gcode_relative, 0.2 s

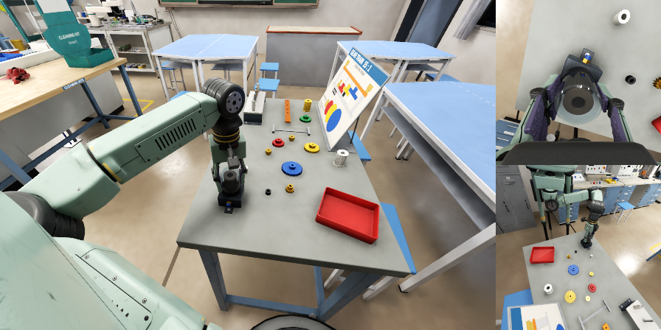R 530 302 83, 0 0 -100, 74 -67 0, 55. Base. Camera 227 46 495, 63 40 -67, 54 -84 0

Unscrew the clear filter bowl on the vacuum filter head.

G91 G1 X0.5 Y-0.1 Z0.7 A-0.1 B0.0 C20.6 S15.0
